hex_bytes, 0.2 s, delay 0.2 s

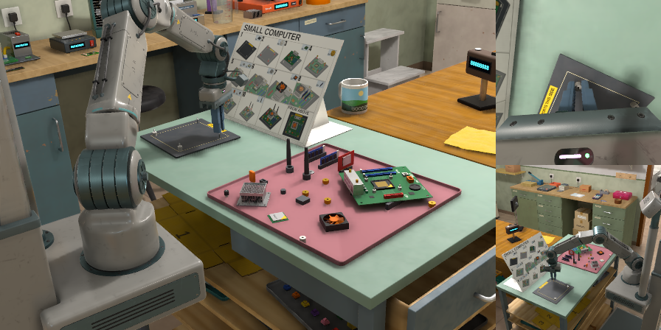R -114 585 1564, 1 100 0, -41 0 -91, 10. Base. Camera 626, -2 41 91, 100 6 0

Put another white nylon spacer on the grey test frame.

8077FA818800800800FFF800800800
